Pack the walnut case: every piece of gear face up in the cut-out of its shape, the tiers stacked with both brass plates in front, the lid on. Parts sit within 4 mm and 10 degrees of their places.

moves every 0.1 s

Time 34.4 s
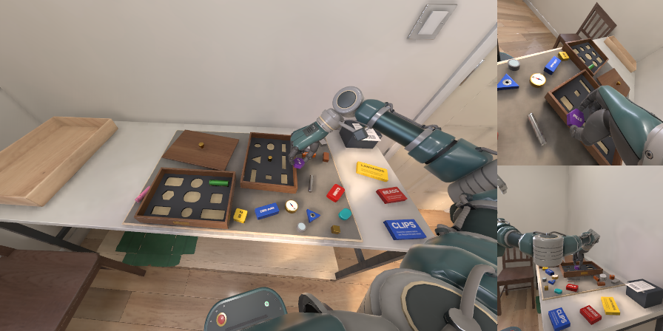C549 R541607347501600501402501481018t515524624i516570625m506545563r490542556l478542551e608563287 E486549

R446499488500496501500
R446500487500497500500
R446499488500497500500
R445499488500497500500e477507525
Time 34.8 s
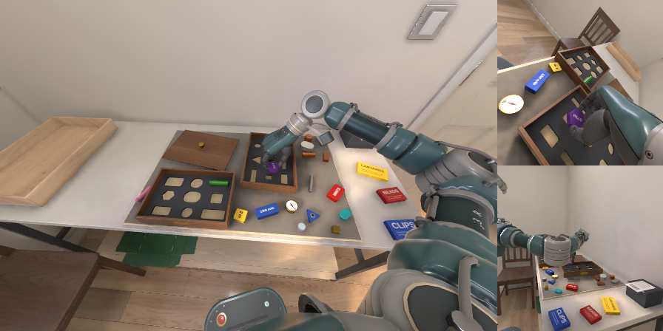C549 R519607342501600501403501476018t515524624i516570625m506545563r490542556l478542551e601566297 E486549

R446499488500496500500e473505527
R446499488500496501500e472504526
R446500488500497501500
R446500488500497500500
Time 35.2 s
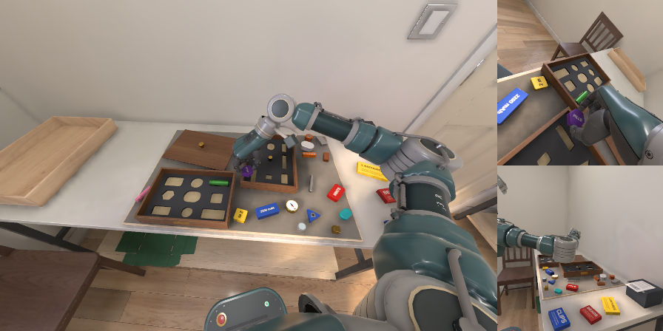C549 R496607337501600500404501471018t515524624i516570625m506545563r490542556l478542551e589568308 E486549

R446500487501496500500
R446499488501496500500
R446499488500497500500e458501521
R446499488500497501500e456499519
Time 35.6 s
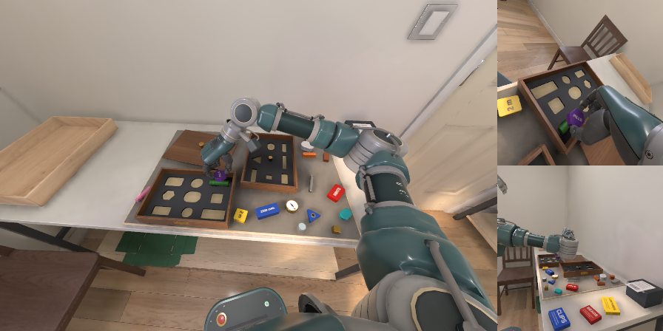C549 R474607332501600500406501466018t515524624i516570625m506545563r490542556l478542551e571570318 E486549

R447500487500497501500
R447500487500497500500
R446500488501496500500
R446500488501496501500
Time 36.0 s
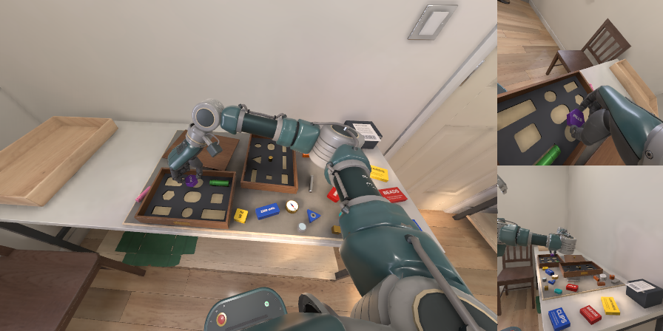C549 R449607327501600500408501460018t515524624i516570625m506545563r490542556l478542551e551570324 E486549

R448502488500497501500e451498505
R452505489500497500500
R463513491
R475521493501499501500
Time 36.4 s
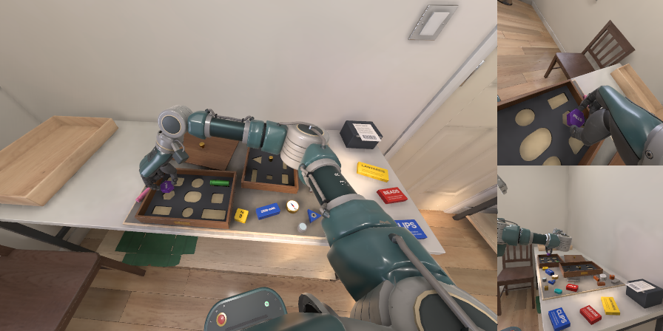C549 R431611323501600500410501457018t515524624i516570625m506545563r490542556l478542551e533570325 E486549

R488522497501499501500
R496516498
R499509499
hold
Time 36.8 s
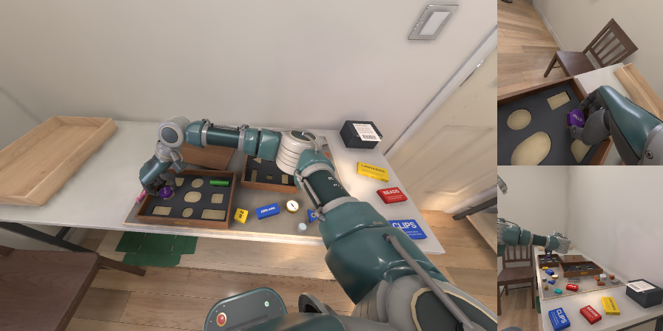C549 R429617323500600501410501456018t515524624i516570625m506545563r490542556l478542551e530574324 E486549

hold
hold
hold
hold
R500500499
hold
R500500499
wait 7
R500501499500501500500
R501502498499501500500
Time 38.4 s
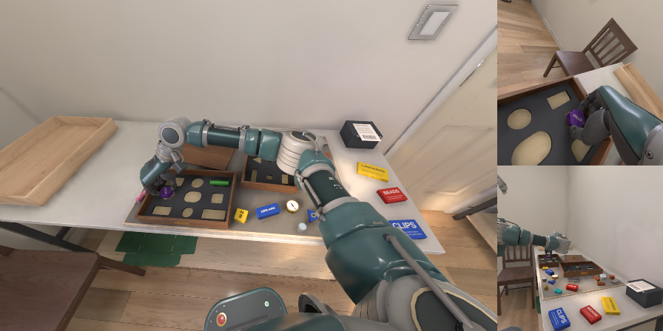C549 R429618323500600501410500457018t515524624i516570625m506545563r490542556l478542551e530574324 E486549

R501504498
R500505499
R499506499
R499505499t501512497i501488497r500501500
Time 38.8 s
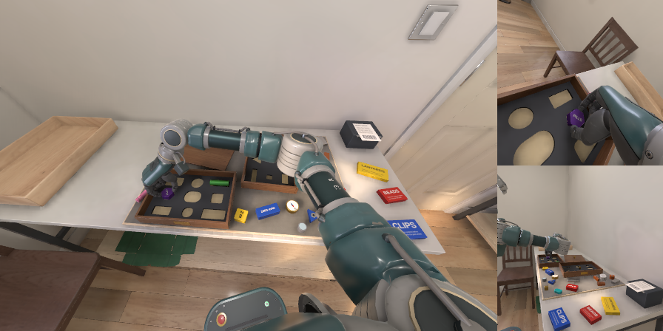C549 R429619323500600500410500457018t515524624i516570625m506545563r490542556l478542551e531576324 E486549

R499503499t500504499i500496499
R500501499t500499500i500501500r500499500
Rt500499500r500499500
Rt500498500i500502500
Rt500498500i500502500
Rt500496500i500504500
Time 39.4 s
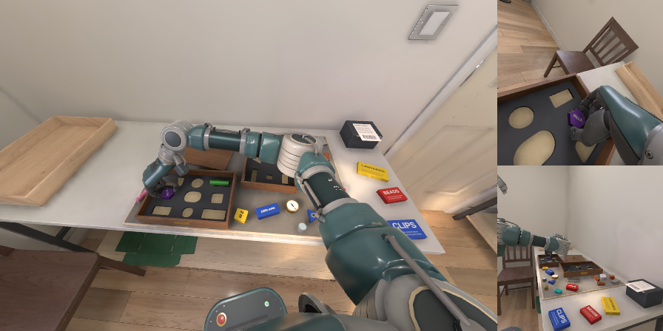C549 R430620323500600500410500457023t515521624i515573625m506545563r490542556l478542551e531576324 E486549

hold
hold
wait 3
R499495499
R499490498
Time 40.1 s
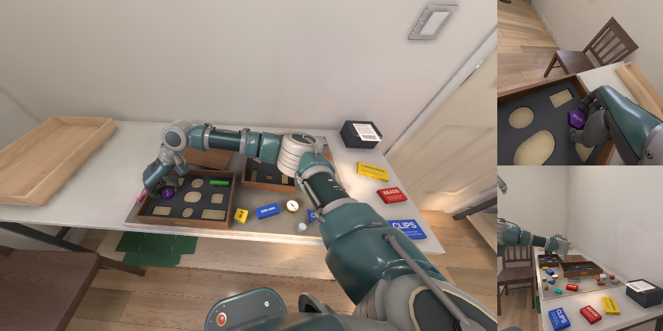C549 R429620323500600500410500457027t515518624i515576625m506545563r490542556l478542551e531576324 E486549

R501483498t500499500m500499505r500498502l500499501
R506480497500498500500t500497500i500502500m500500506r500499506l500498505
R521484493500492500500i500503500m500500507r500499505l500499504e515492503
R536491488500486500500m500500506r500500504l501499506e528499501
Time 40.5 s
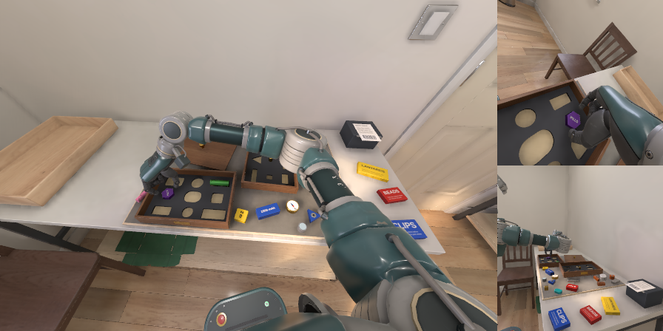C549 R433613321500600500412500452029t515516624i515577625m506544569r490540561l478540554e534573325 E486549

R545495486500482501500m500499505r500500502e535503499
R548497485500481500500r500500502l501499504e534502498
R548497484500481500500m500500502r500500502l500500502
R548497484499481500500r500500502
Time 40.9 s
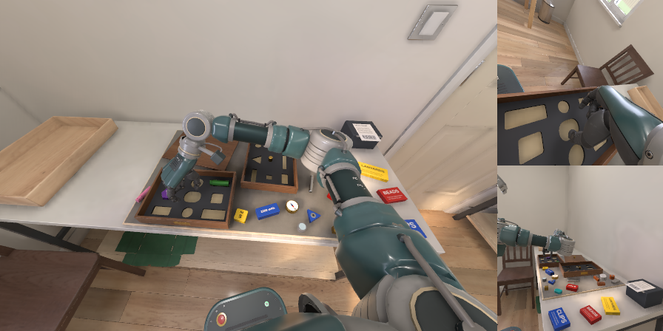C549 R450611317499600501425500434030t515515624i515578625m506543573r490540563l479539559e548574324 E486549

R548497484499481499500r500500502l500500501
R548497485500481499500r500500502
R548497485500481499500
R548497484500481499500e532497491
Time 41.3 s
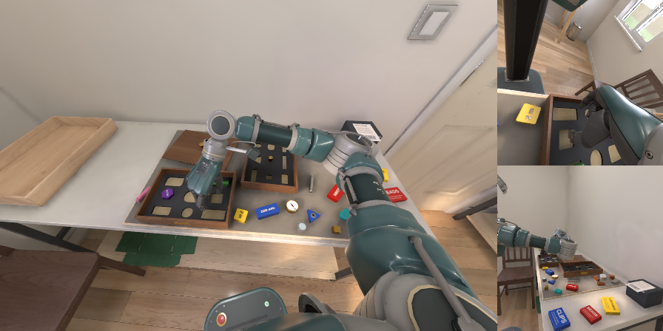C549 R473610310499600500449500414031t515515624i515578625m506544574r490540566l479539560e562574321 E486549

R544497485499482500500e528495491
R539497487499484500500
R528498490499489499500
R517499494500493499500
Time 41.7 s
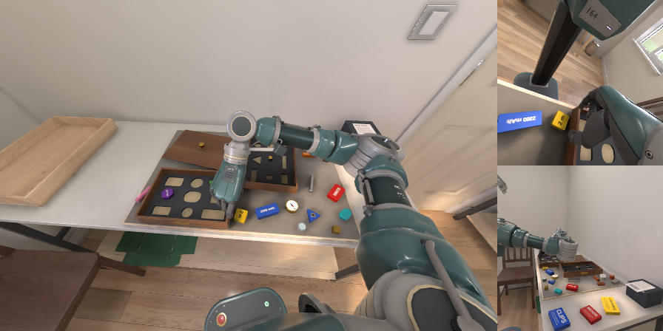C549 R489609305499600500469499405031t515515624i515578625m506544574r490540566l479539560e572573317 E486549

R507499497
R502500498
hold
hold
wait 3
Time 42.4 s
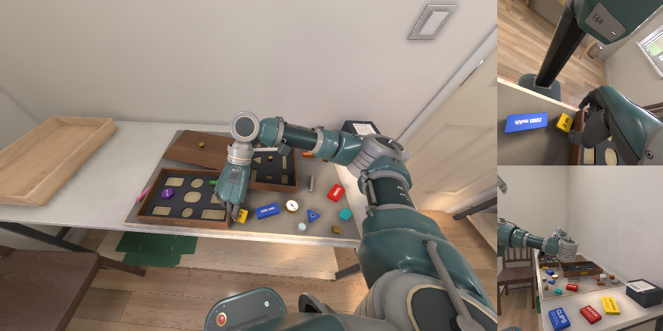C549 R491609304499600500471499404031t515515624i515578625m506544574r490540566l479539560e574573317 E486549

R500506499
R500514499
R500523499501499499500
R500529499t500502500i500498500
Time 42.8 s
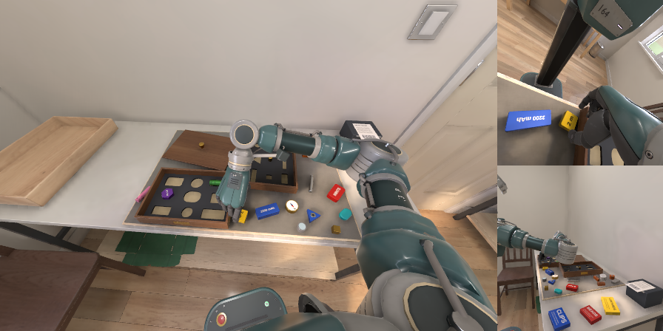C549 R492614305500600500472500404031t515515624i515578625m506544574r490540566l479539560e574575316 E486549

R500526498t500505500i500496500m500500499l500500499
R500518498t500501500i500499500m499500500l501500500
R500509499t500504500i500496500m500500499l500500499
Rt500499500i500501500m500500501l500500501
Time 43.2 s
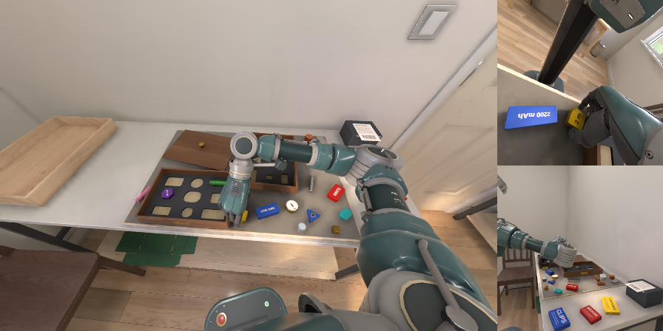C549 R492622304500600500472500404026t515519624i515575625m506544574r490540566l479539559e574579315 E486549

hold
Rt500501500i500499500
Rt500508500i500492500
Rt500502500i500499500l500500499
Rt500507499i500494499m500500498r500500499l500500498
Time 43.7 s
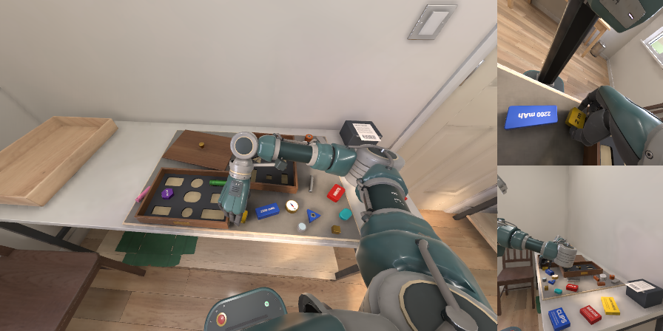C549 R492622304500600500472500404021t515522624i515572625m506544575r490540566l479539560e574579315 E486549

Rt500502500i500497500m500500499l500500499
Rt501509499i501490499m500500497r500500498l501500498
Rt501515497i502485497m500500497r500500497l501500497
Rt501516496i502484496m500500497
Rt502518496i502483496m500500497r500500497l501500497
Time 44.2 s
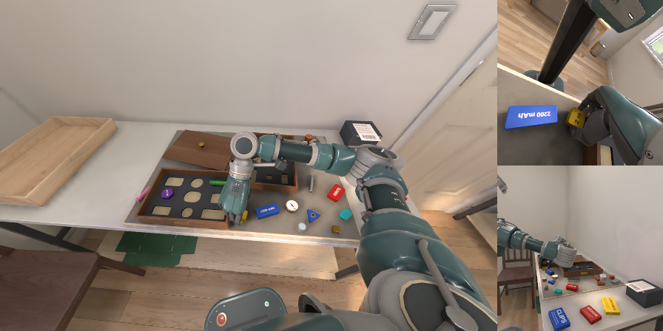C549 R492622304500600501472500404018t515524624i516570625m506544570r490540563l479539556e574579315 E486549

Rm500500497r500500497
Rm500500497l500500498
Rm500500497r500500497l500500498
hold
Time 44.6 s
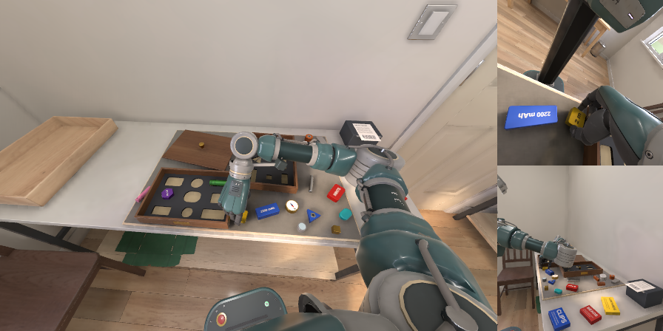C549 R492622304500600500472500404018t515524624i516570625m506544567r491540559l479539554e574579315 E486549

R499499499t501517496m500500497r500501497l500501498
R499495499
R499487499
R498475499m500501498r499501499l500501499e499488504
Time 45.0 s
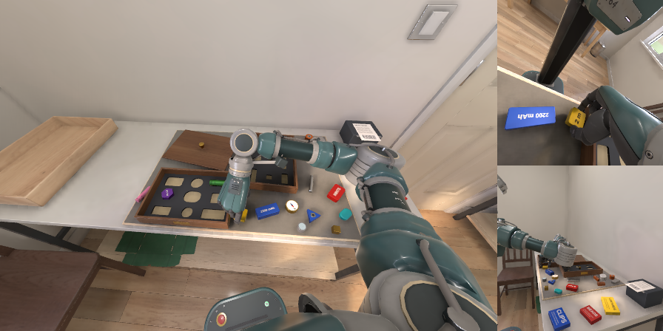C549 R492619304500600501472500404018t515524624i516570625m506544564r491541557l479540552e574578315 E486549

R495466502500499500500e496483507
R482469511500495500500e477485514
R468479521500491500500r500502499l500501499e458490519
R459491527500489500500
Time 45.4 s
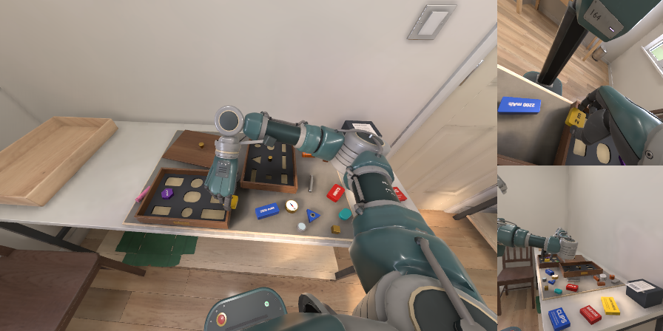C549 R485608309499600501479500402019t515524624i516570625m506545563r490542556l478541551e564572321 E486549

R459502528500489500500
R469514521500491500500
R480522513500494500500
R491522506501497500500
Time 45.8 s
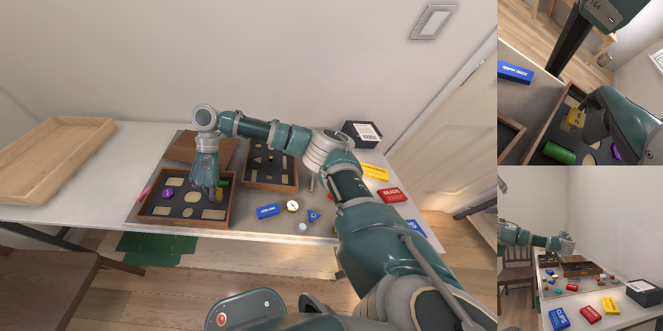C549 R472613319500600499491499400018t515524624i516570625m506545563r490543556l478542550e548574324 E486549

R496517502
R499508500
R499502499
hold
hold
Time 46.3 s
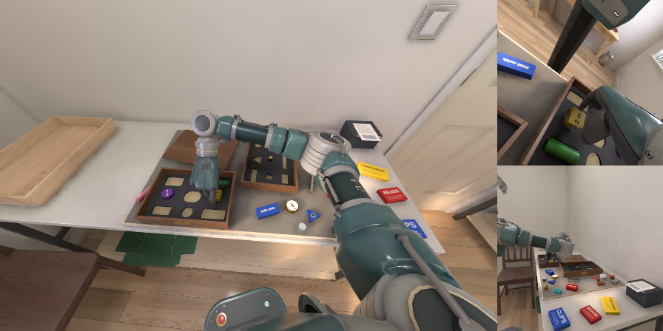C549 R471617320500600500492500400018t515524624i516570625m506545563r490543556l478542550e546576324 E486549

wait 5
R500501499
R501503500
R501505500
R500505499
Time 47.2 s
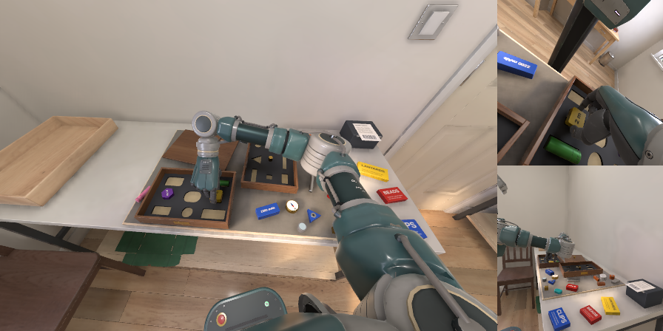C549 R471618320500600500492500400018t515524624i516570625m506545563r490543556l478542550e547576324 E486549

R499505498
R499505499t502513497i501487497
R499503499t500504499i500495499
Rt500499500i500501500
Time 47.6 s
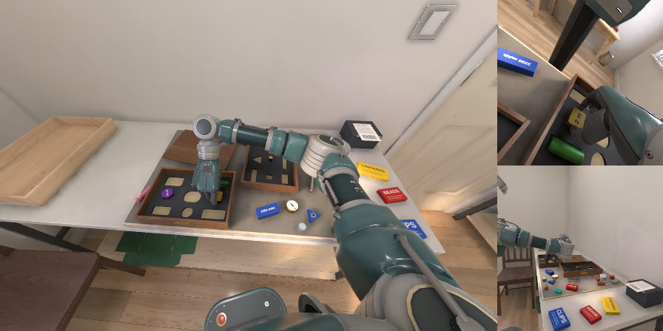C549 R471620320500600500492500400019t515523624i515571625m506545563r490543556l478542550e547577323 E486549

Rt500499500
Rt500499500i501502500
Rt500498500i500503500
R500500499t500496500i500504500
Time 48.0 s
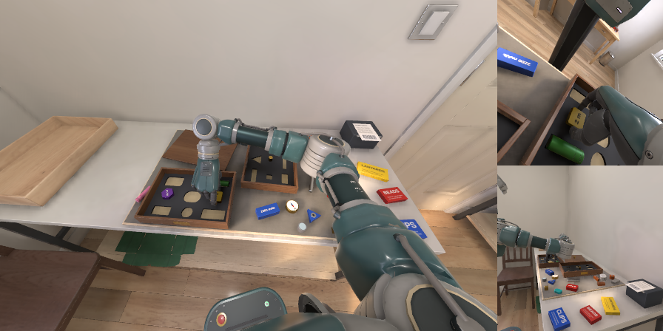C549 R471620320500600500492500400022t515521624i516573625m506545563r490543556l478542550e547577323 E486549

Rt500497500i500505500
hold
Ri500503500
hold
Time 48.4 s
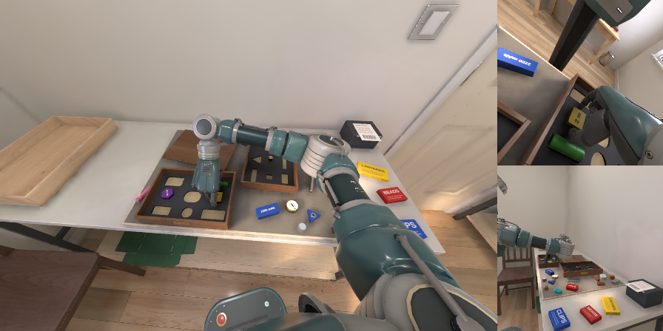C549 R471620320500600500492500400027t515518624i516577625m506545563r490543556l478542550e547577323 E486549

hold
hold
hold
R499496499i500500501
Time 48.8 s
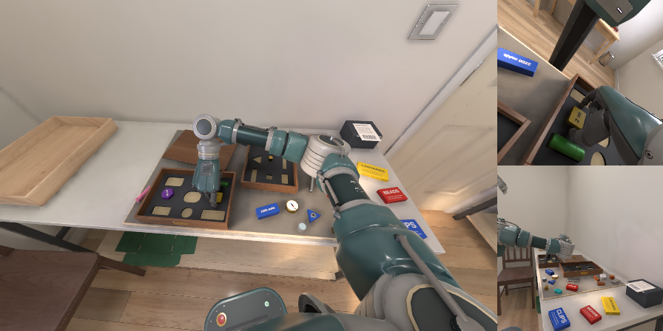C549 R471620320500600500492500400028t515518624i516578625m506545563r490543556l478542550e547577323 E486549

R499491499i500499500e499492502
R499483498i500498500m500499503r500498502l500499502
R503479498500499500500m500499507r500499504l500499503
R516479494500496500500m500499509r500497505l501498506
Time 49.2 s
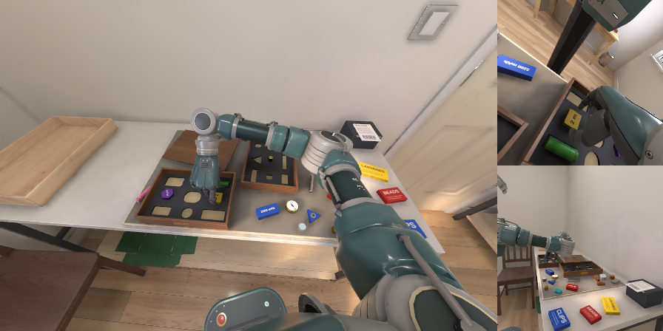C549 R472615320499600500493500400027t515518624i516576626m506544566r490542558l478541552e547574324 E486549

R532482490500492500500r500499506l500499503
R544488487500489500500m500500505e534488496
R549493485499487500500r500500504l500500502e541484493
R550495484499486500500e541480491
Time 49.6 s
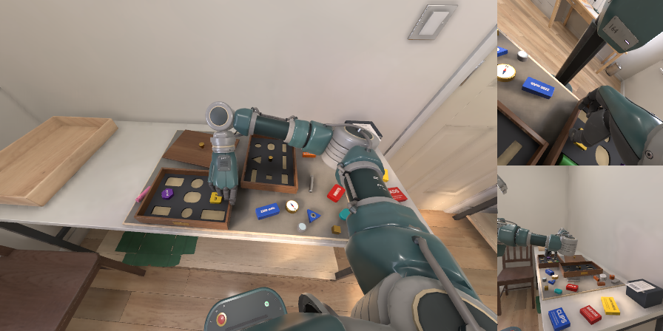C549 R488609315499600500507500400026t515518624i516576626m506543573r490540564l478540556e561569322 E486549

R549496484500486499500r500500502e539481489
R546496485500488499500l500500502e536484487
R541497487499489499500i499500500r500500501e534484486
R529497491499492500500e524486489
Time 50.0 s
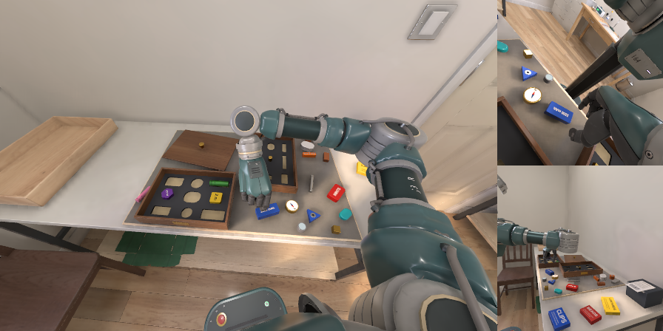C549 R506608310499600500524500403026t515518624i516576626m506543574r490540565l478540558e576562317 E486549

R517498494500495499500l501500501
R507499496500498499500l501499501
R502500498
hold
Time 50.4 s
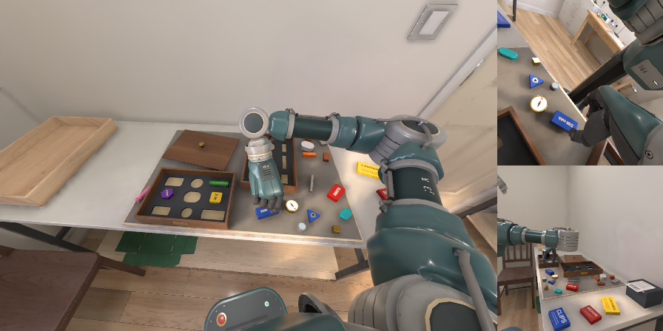C549 R513607308499600500530500405027t515518624i515576626m506543574r490540566l479539560e580560315 E486549

hold
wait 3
R499506499
R500514499
R500523499501499500500
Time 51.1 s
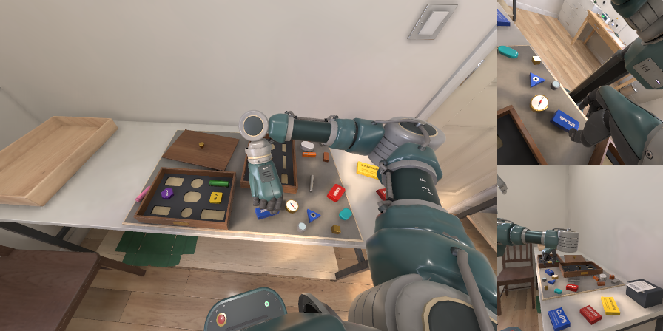C549 R513609308500600500530500404027t515518624i515576626m506543574r490540566l479539560e580561315 E486549

R500528498i500499500
R499526498t501505499i501494499r500500499l500500499
R500519499t500502500i500498500r499500500l500501500
R499509499t500505499i500495499r500500499l500500499
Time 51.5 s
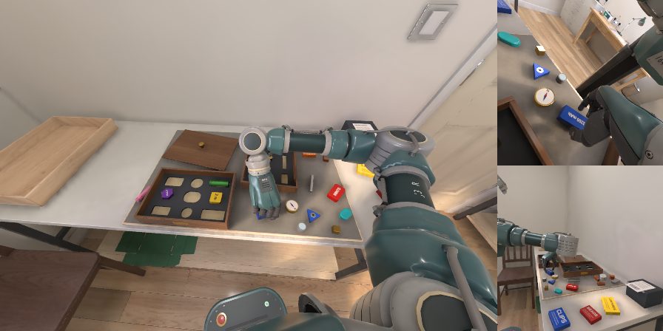C549 R513620308500600500530500405022t515521624i515573625m506543574r490540566l479539559e580566315 E486549

R499502499t500499500i500501500r500500501l500500501
hold
Rt500500501i500499501
Rt500507501i500492501
Rt500501500i500499500r500500499
